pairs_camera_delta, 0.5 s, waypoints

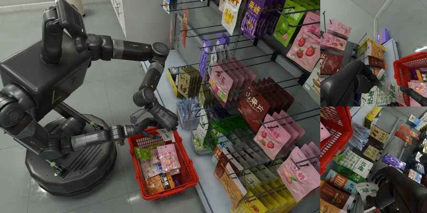R -2 134 1108, 94 34 -7, 30 -69 66, 43, tips 15 18 124, 21 76 125, 4 75 125, -12 76 122, -27 78 109. L 45 109 1032, 24 44 86, -75 -48 45, 0, tips 4 -48 121, 21 -44 123, 4 -54 129, -13 -47 121, -27 -49 109. Camera 1370, 1 -69 -72

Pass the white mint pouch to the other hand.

R: position x=+1 y=-1 z=-2 grip=-12 thumb thumb_x=+0 thumb_y=+6 thumb_z=+0 index index_x=+0 index_y=-7 index_z=+0 middle middle_x=+0 middle_y=-7 middle_z=+0 ring ring_x=+0 ring_y=-8 ring_z=+0 little little_x=+0 little_y=-7 little_z=+0 | L: position x=-1 y=+0 z=+0 grip=+1 thumb thumb_x=+13 thumb_y=-9 thumb_z=-2 index index_x=-1 index_y=+4 index_z=-2 middle middle_x=+1 middle_y=+11 middle_z=-6 ring ring_x=+0 ring_y=+0 ring_z=+0 little little_x=+0 little_y=+0 little_z=+0
